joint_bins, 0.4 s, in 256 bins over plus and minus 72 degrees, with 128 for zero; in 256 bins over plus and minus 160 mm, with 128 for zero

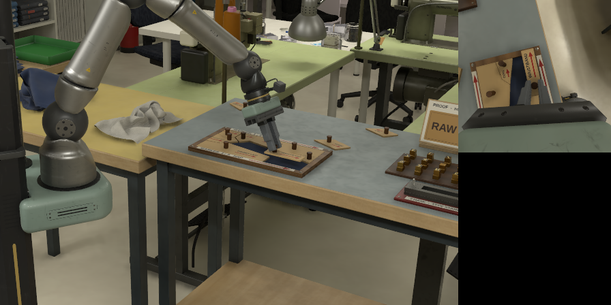R joints 15 22 -2 108 -32 37 74, 536 -224 59, 18 -40 -90, -92 -40 -1, 13. Torso joints 454. Base. Camera -418 -1799 768, 43 82 -37, 89 -45 2

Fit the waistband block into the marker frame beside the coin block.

127 131 127 129 127 125 131 0 128 128 128 128
